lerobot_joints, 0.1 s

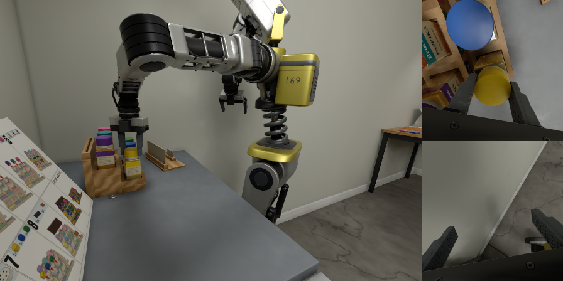R joints 142 -8 -132 135 -60 67 0, 254 -165 252, 12 -64 -76, -98 -19 0, 110. L joints 78 79 -97 109 82 -73 -29, 370 389 132, 0 0 -100, -87 -50 0, 46. Torso joints 488. Base. Camera -195 779 344, 51 -82 -25, -84 -54 4
{"right_j1.pos": 142.1, "right_j2.pos": -7.6, "right_j3.pos": -132.1, "right_j4.pos": 134.6, "right_j5.pos": -60.1, "right_j6.pos": 66.6, "right_j7.pos": 0.3, "right_grip.pos": 100, "left_j1.pos": 78.4, "left_j2.pos": 79.5, "left_j3.pos": -96.7, "left_j4.pos": 108.7, "left_j5.pos": 81.8, "left_j6.pos": -73.5, "left_j7.pos": -29.4, "left_grip.pos": 42, "t1.pos": 488.3, "forward.pos": 0.0, "left.pos": 0.0, "turn_left.pos": 0.0}

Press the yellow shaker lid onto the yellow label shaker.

{"right_j1.pos": 142.3, "right_j2.pos": -7.5, "right_j3.pos": -132.0, "right_j4.pos": 134.7, "right_j5.pos": -60.0, "right_j6.pos": 66.7, "right_j7.pos": 0.3, "right_grip.pos": 100, "left_j1.pos": 79.0, "left_j2.pos": 79.8, "left_j3.pos": -96.0, "left_j4.pos": 109.1, "left_j5.pos": 82.4, "left_j6.pos": -74.9, "left_j7.pos": -29.5, "left_grip.pos": 33, "t1.pos": 488.3, "forward.pos": -0.1, "left.pos": 0.1, "turn_left.pos": 0.0}
